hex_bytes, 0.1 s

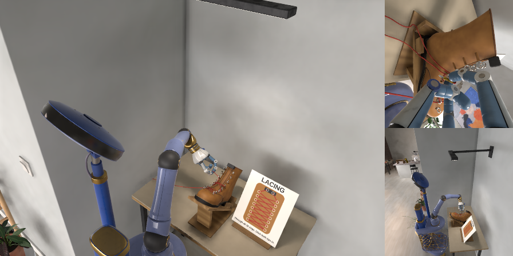R 132 1148 1222, 61 68 -41, 54 -73 -42, 14, tips 0 26 97, 8 4 135, -9 4 133. Base. Camera 2174, 1 57 82, 100 -2 0

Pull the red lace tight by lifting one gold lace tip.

7DC81873395181081CFF9800800800800800800800800800800800800
